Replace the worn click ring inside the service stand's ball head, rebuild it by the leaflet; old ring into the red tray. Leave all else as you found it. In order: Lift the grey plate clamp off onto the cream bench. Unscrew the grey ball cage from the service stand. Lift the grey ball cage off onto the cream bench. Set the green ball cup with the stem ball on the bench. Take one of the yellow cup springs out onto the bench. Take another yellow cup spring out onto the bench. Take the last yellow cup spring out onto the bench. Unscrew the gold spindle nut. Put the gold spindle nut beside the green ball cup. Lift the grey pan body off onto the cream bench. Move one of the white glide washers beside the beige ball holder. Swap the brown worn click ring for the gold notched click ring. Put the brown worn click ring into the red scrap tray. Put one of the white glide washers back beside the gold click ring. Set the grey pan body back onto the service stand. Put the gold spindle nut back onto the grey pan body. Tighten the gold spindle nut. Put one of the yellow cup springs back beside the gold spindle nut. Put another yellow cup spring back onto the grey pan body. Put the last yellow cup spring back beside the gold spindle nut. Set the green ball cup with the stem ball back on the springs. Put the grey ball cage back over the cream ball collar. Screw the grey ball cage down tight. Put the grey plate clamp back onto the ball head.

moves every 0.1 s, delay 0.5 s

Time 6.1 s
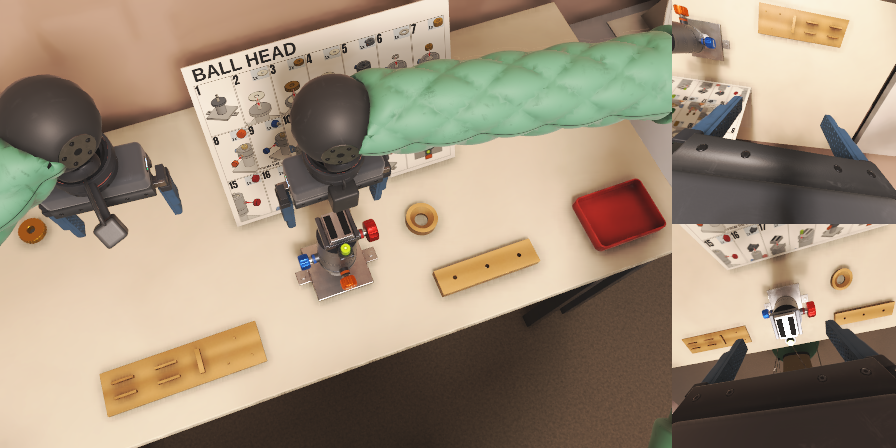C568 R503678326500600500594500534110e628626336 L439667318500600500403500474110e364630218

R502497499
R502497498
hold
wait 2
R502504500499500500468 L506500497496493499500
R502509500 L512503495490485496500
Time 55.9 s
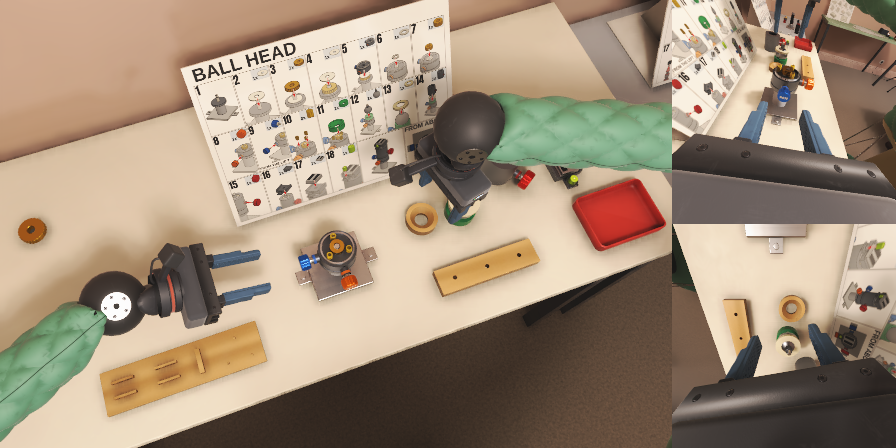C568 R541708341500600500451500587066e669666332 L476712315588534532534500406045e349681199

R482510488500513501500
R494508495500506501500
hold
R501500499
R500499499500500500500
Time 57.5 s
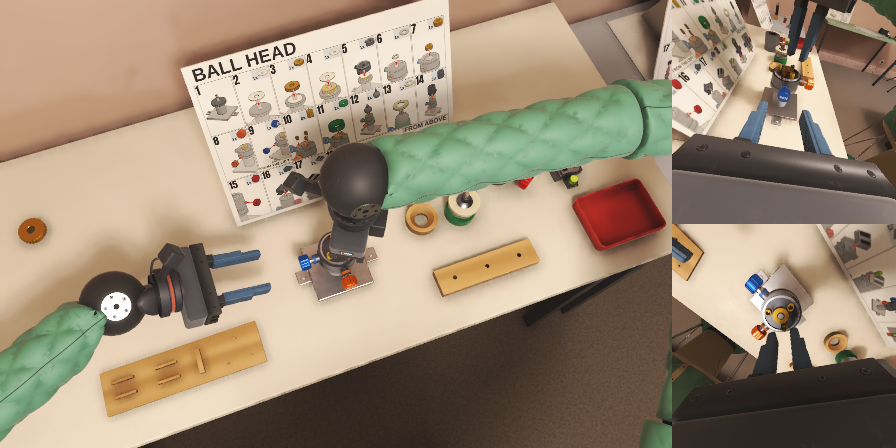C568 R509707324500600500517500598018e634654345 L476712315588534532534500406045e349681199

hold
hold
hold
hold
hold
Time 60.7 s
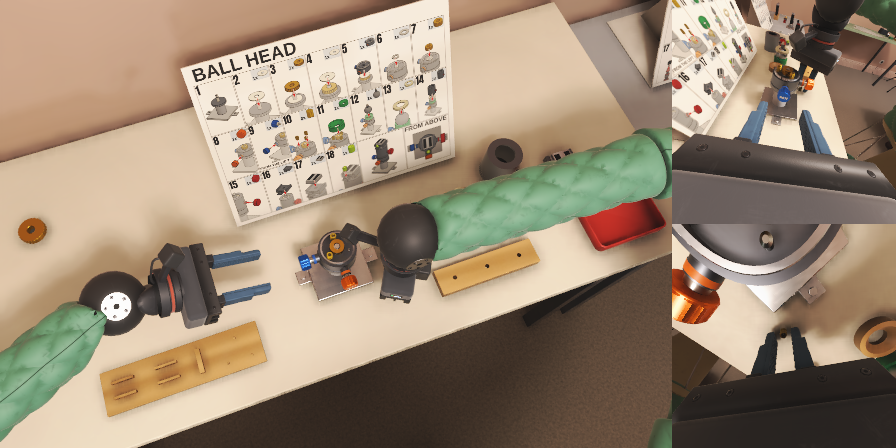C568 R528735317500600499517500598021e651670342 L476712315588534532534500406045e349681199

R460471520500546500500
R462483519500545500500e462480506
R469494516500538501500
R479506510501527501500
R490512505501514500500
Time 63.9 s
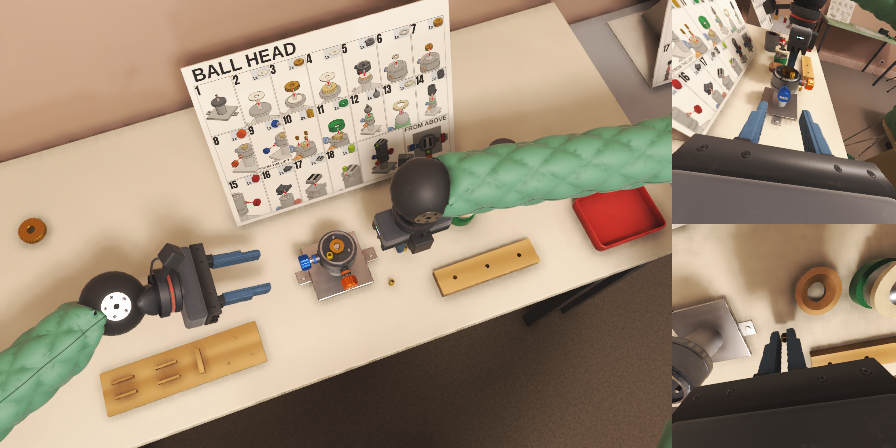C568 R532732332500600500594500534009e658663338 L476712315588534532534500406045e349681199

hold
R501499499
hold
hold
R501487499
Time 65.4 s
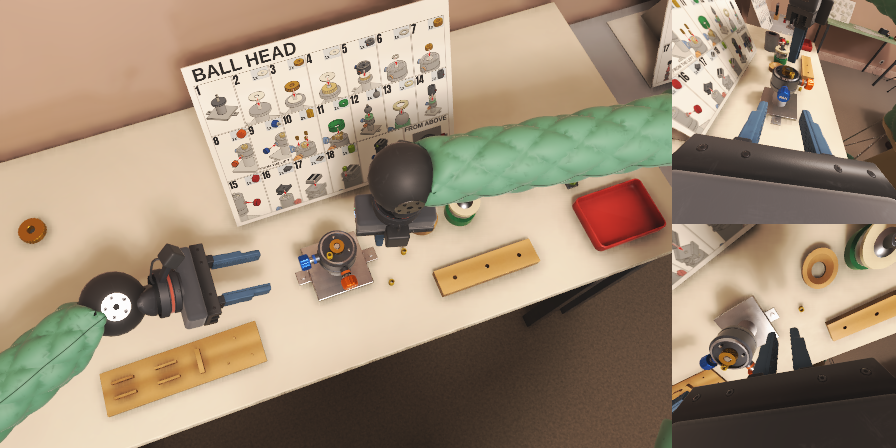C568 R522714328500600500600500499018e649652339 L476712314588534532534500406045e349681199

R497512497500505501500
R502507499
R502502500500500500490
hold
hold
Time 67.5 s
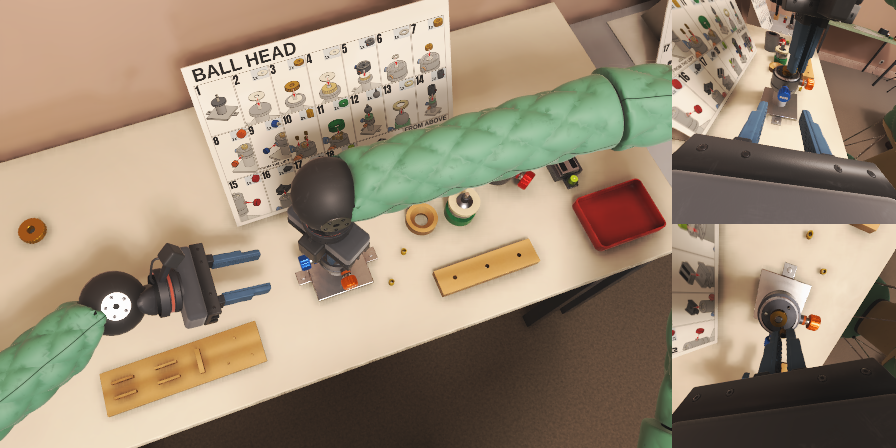C568 R501709320500600500576500435009e625639342 L476712315588534532534500406045e349681199

R540528489
R533532490
R523533493e517520498
R512528496
R504521498
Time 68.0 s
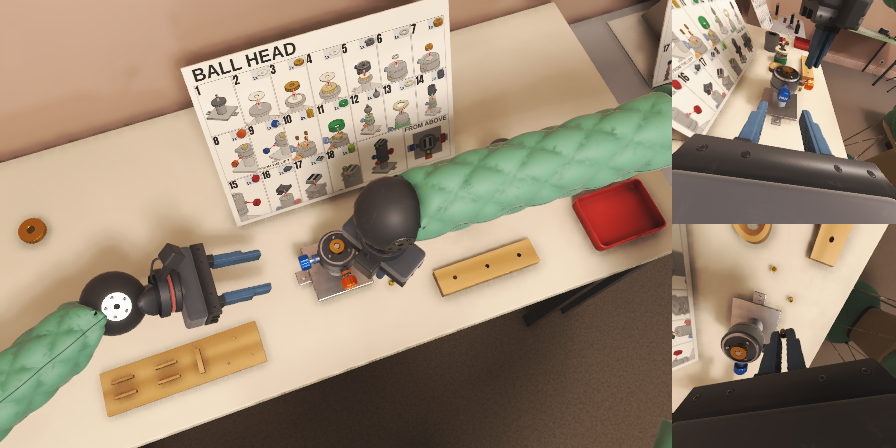C568 R522714315500600500576500435009e645643338 L476712315588534532534500406045e349681199

R501514499
R501509499
hold
R502500499500500500513
hold
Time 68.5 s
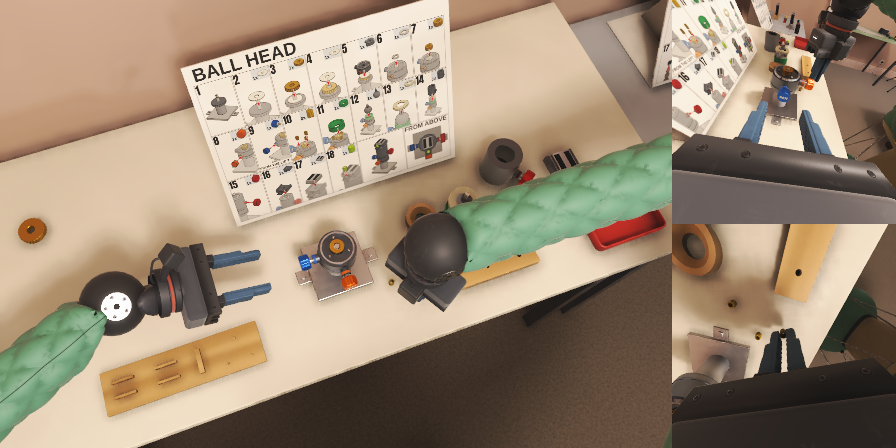C568 R536731311500600500576500435009e658653335 L476712315588534532534500406045e349681199

R501499500
hold
hold
hold
R501487499
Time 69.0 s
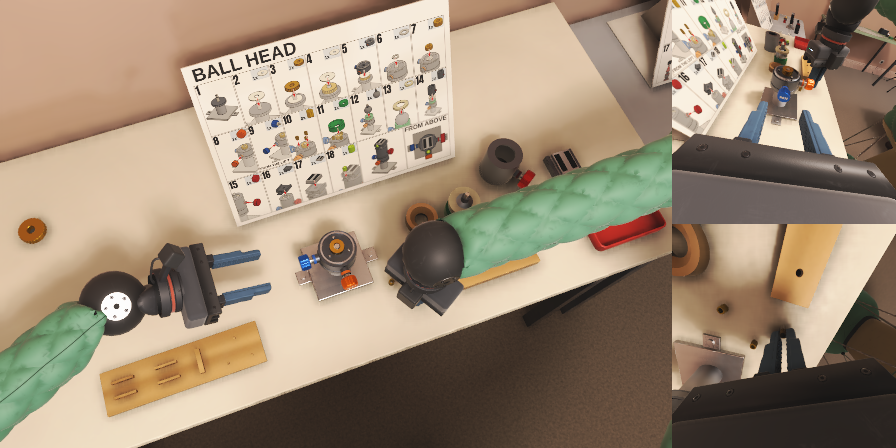C568 R537736311500600500576500435009e657656336 L476712315588534532534500406045e349681199

R498473500501500500510
R486462505501502500500e488479501
R473457511500505500500e475474504
R462456517500507500500
R456461519500508500500
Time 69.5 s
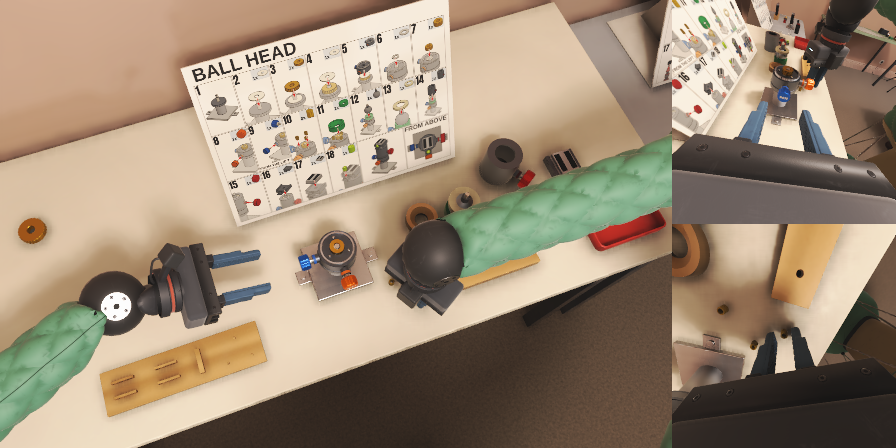C568 R537735311500600499576499435022e657656336 L476712315588534532534500406045e349681199

R453467520500508501500
R454473520500508501500
R466488514500506500500e464493508
R481502508500504500500e477500506
R493506503
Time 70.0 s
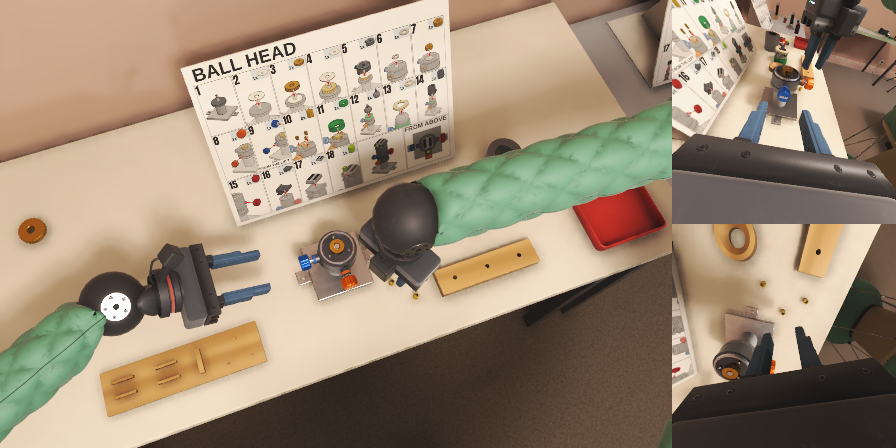C568 R523714317500600500571500429032e648644337 L476712315588534532534500406045e349681199

R498503501
hold
hold
hold
R501504500501502501500
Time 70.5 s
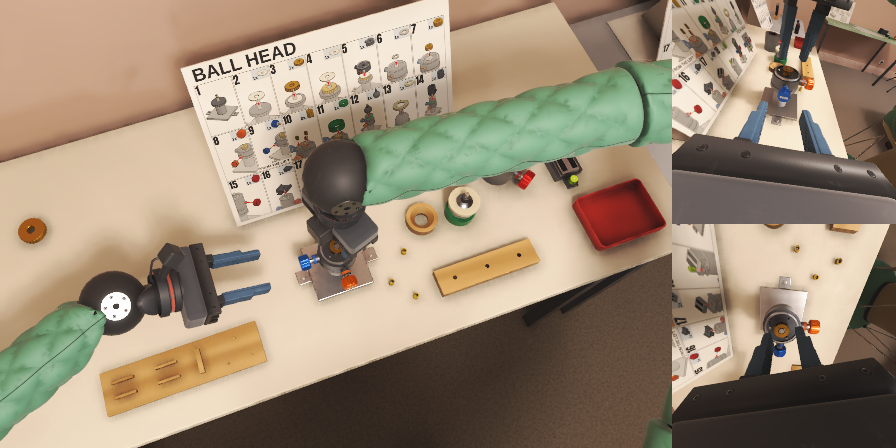C568 R504707325501600499562499422032e629637341 L476712315588534532534500406045e349681199

R500509500501504501500
R500510500
R500508500
R501505499500500500500
R502501498500500500478
hold
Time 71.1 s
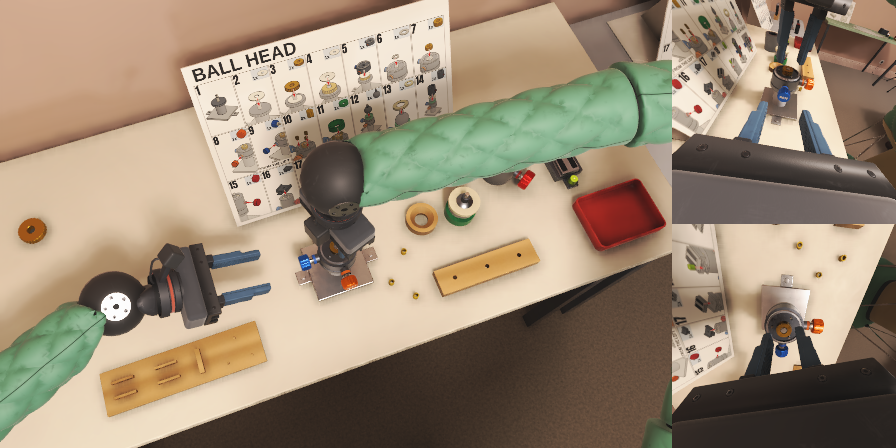C568 R504709325500600500561500421032e628638341 L476712315588534532534500406045e349681199

R501498499
hold
hold
hold
R500498500500486500500
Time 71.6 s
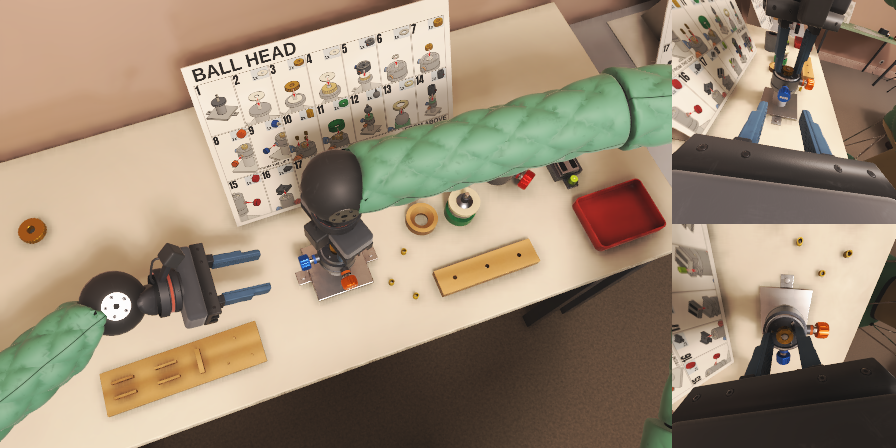C568 R504713325500600500560500420032e627640342 L476712315588534532534500406045e349681199

R500498500500470500500e498512505
R500498500500457500500
R500498500500449500500e498517506
R500498500500444501500
R500498500500443501500e498517505
R500498500500443500500
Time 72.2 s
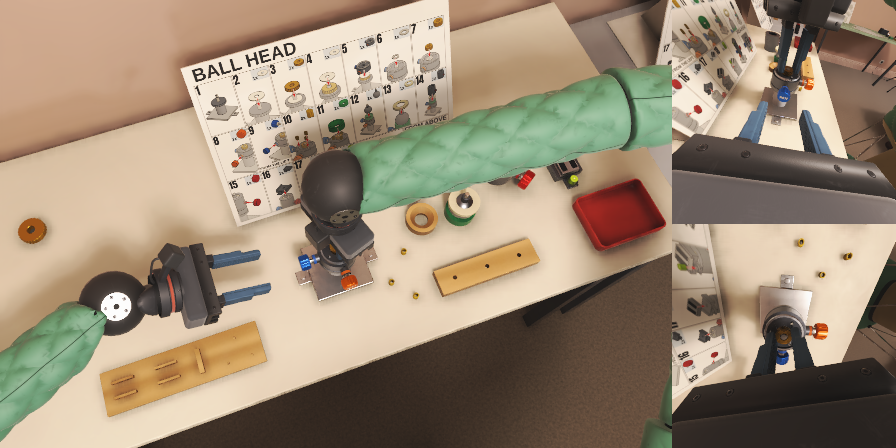C568 R504713325500600500566500425021e627641342 L476712315588534532534500406045e349681199

R500498500500444501500
R500498500500444501500e499518505
R500498500500444501500
R499498500500444501500e497515504
R499498500500445501500
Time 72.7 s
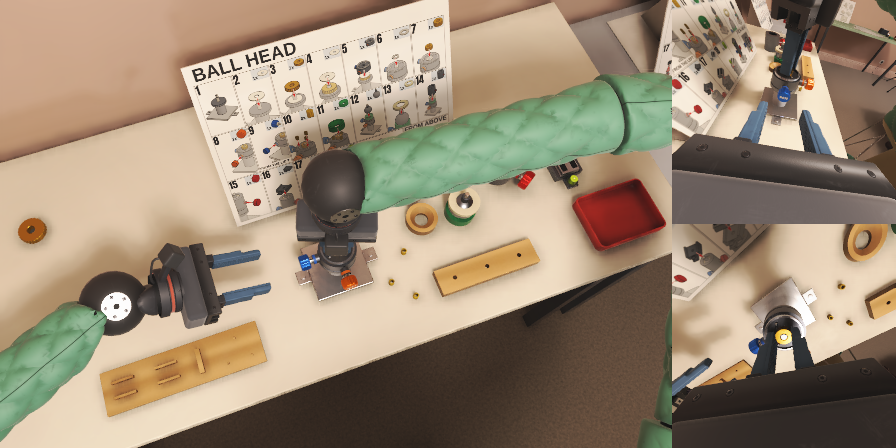C568 R504713325500600500600500509021e628648344 L476712315588534532534500406045e349681199

R499498500500446501500
R499498500500447501500e497516504
R499498500500446501500
R499498500500445501500e498514503
R499498500500446501500
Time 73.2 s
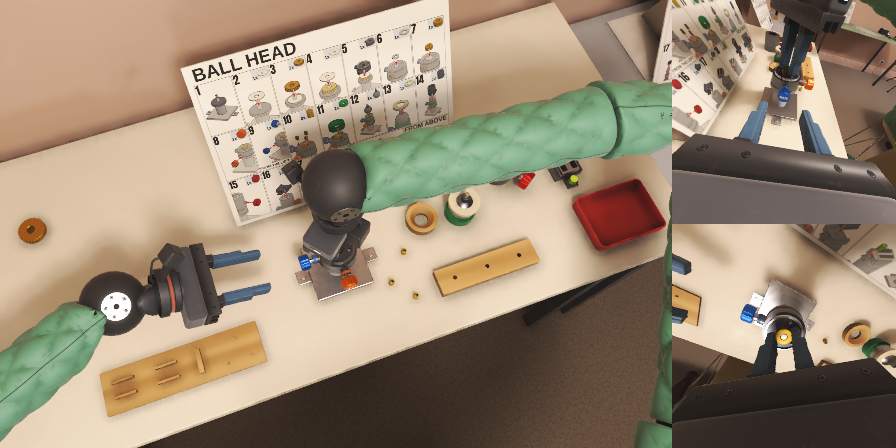C568 R504713325501600500541500591021e628656346 L476712315588534532534500406045e349681199

R499498499500447501500e496512502
R499498499500446501500
R499498499500446501500
R500498499500447501500e496512502
R500498499500447501500
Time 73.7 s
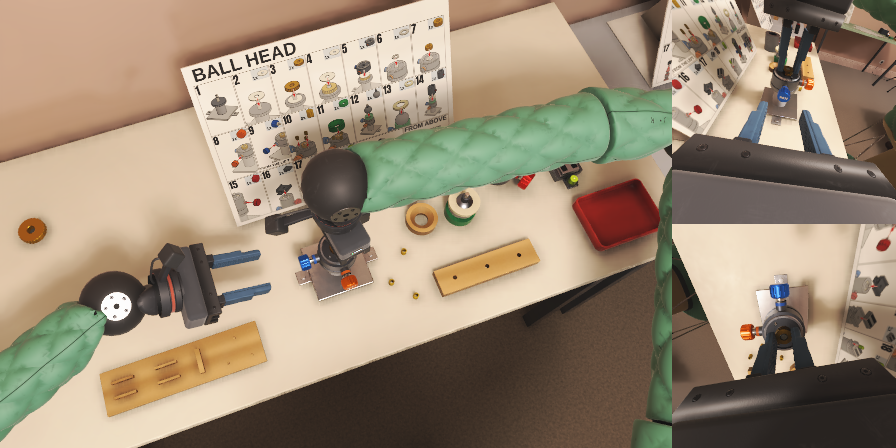C568 R504713325501600500444500583021e627662348 L476712315588534532534500406045e349681199

R500498499500445501500
R500498499500445501500e497514502
R500498499500447501500
R500498499500447500500e498511502
R500498499500449500500
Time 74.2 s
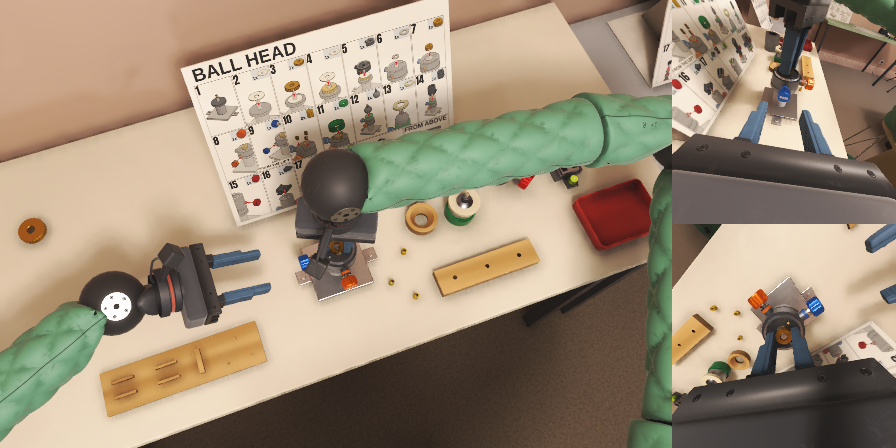C568 R504713325501600500400501498021e627668349 L476712315588534532534500406045e349681199

R500498499500457500500
R500498500500466501510e499508501
R500498500500482501509
hold
R501499499
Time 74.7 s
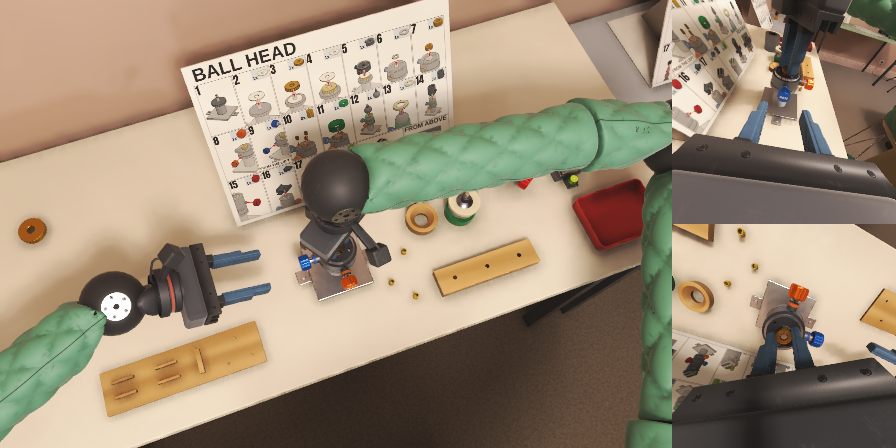C568 R504712325500600501450501413021e626673349 L476712315588534532534500406045e349681199

R502499499500504500500
R502499499500517500500
R501498499500531500500
R501498499500543500500e500495500
R501499500500551500500
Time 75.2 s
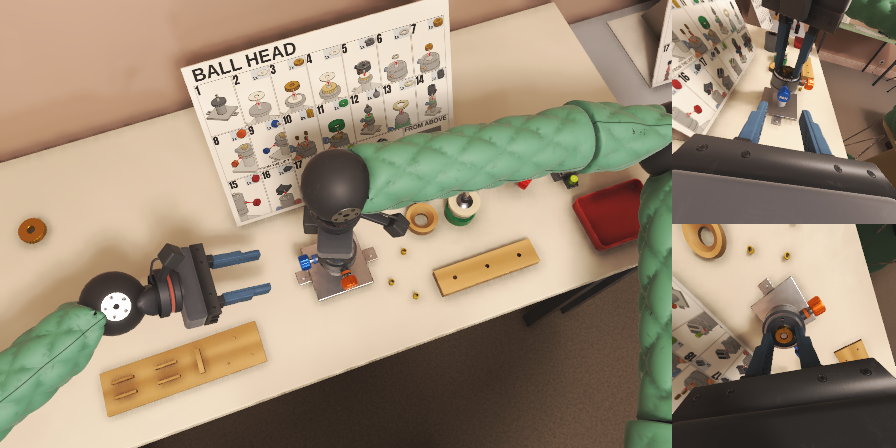C568 R503712325500600500497500400030e625675350 L476712315588534532534500406045e349681199

R501499500500554500500e501494500
R501498499500554501500
R502498499500554501500e502493499
R502500499500554500500
R501499499500554500500e498491499
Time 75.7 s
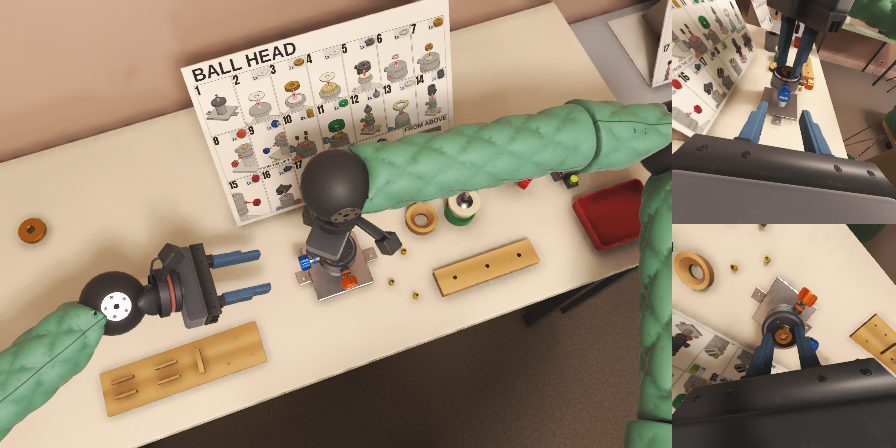C568 R503712325500600500455500411030e626673349 L476712315588534532534500406045e349681199

R501498499500555500500
R501498499499555500500
R501498499500554500500e498491499
R501499499500555500500
R501499499500555500500e499491499
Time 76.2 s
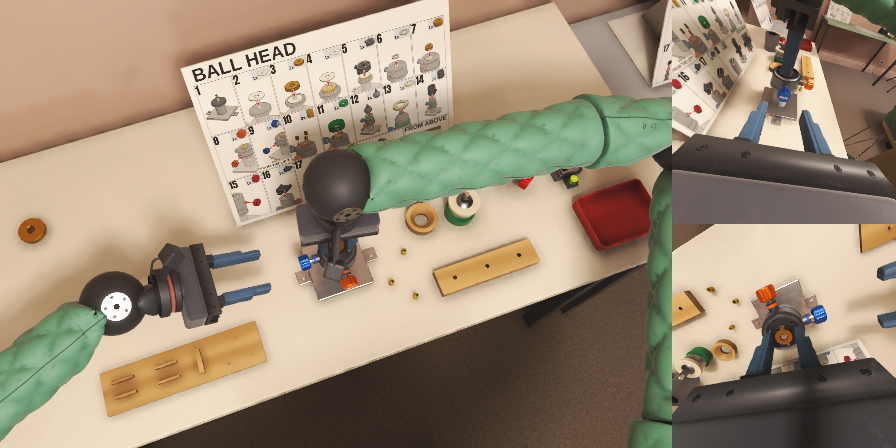C568 R504713325500600500400500492030e627669349 L476712315588534532534500406045e349681199

R502499499500554500500
R502498499500554500500e500492499
R501499499500554501500
R501498500500554501500e499490498
R501499499500555500500
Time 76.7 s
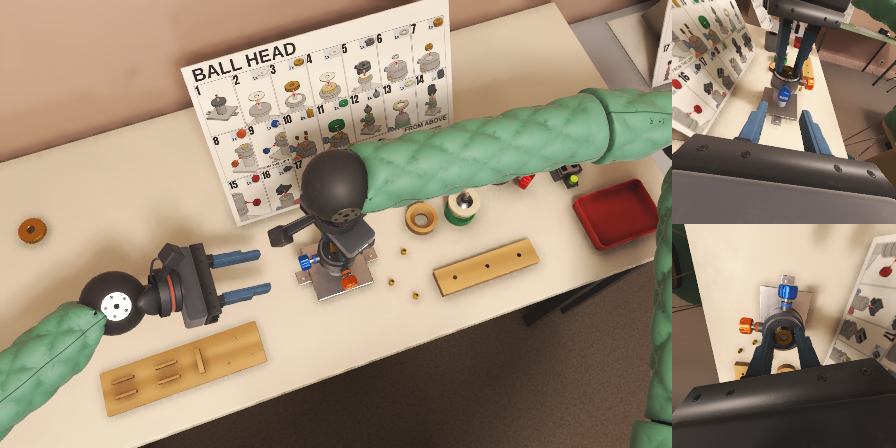C568 R504713325500600500444500583030e627663348 L476712315588534532534500406045e349681199

R501498499500553500500e497489498
R501499499499554500500
R502499499499552500500e499491498
R502498500500543500500
R501498499501532500479
